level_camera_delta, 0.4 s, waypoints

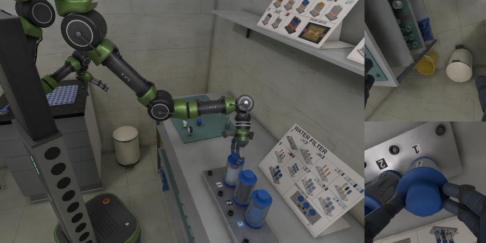R 270 679 744, -1 100 1, 0 -1 100, 46, tips 0 -33 145, 12 30 146, -12 30 146. L -517 646 1271, 40 90 18, -91 37 16, 126, tips 0 75 145, 12 -74 147, -12 -74 147. Base. Camera 883, 2 56 83, 100 -4 0

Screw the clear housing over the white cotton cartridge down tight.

R499499498500389499501t500500500i500501500m500502500 L500500500500500500500 B500500500
